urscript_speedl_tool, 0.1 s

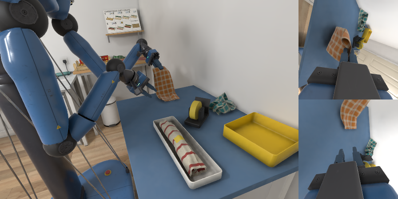R -17 281 685, 57 70 44, 69 -69 21, 29. L 46 227 919, 47 62 -63, 38 -78 -49, 8. Base. Camera 397, -4 42 91, 100 10 0

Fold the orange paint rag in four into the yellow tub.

speedl(in_tool([0.000, 0.000, 0.000, 0.00, 0.00, 0.00]), a=5) # right
rq_move(177) # right
speedl(in_tool([0.020, 0.064, -0.036, 0.15, 0.22, -0.17]), a=5) # left
rq_move(241) # left
set_base([0.000, 0.000, 0.00])
